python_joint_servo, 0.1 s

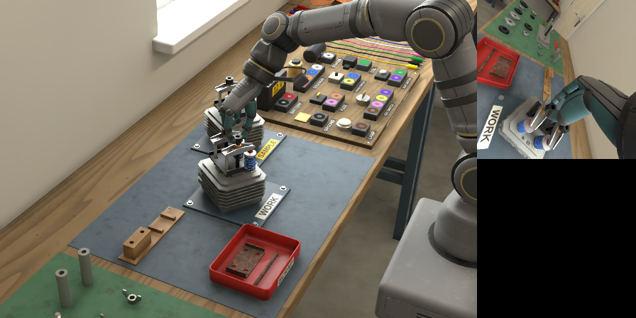R joints 3 21 -8 93 44 60 -91, 520 27 164, 0 0 -100, 51 86 0, 5, tips 13 26 104, 13 50 105, 6 37 53. Torso joints 497. Base. Camera 9 1082 887, 36 -75 -55, -90 -44 2
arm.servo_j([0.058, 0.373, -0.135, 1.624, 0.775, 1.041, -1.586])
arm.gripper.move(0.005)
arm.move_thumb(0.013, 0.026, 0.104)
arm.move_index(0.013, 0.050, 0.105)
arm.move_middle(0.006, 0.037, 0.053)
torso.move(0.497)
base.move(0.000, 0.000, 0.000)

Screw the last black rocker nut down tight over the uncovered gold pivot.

arm.servo_j([0.060, 0.379, -0.133, 1.629, 0.780, 1.032, -1.596])
arm.gripper.move(0.000)
arm.move_thumb(0.014, 0.040, 0.099)
arm.move_index(0.015, 0.037, 0.100)
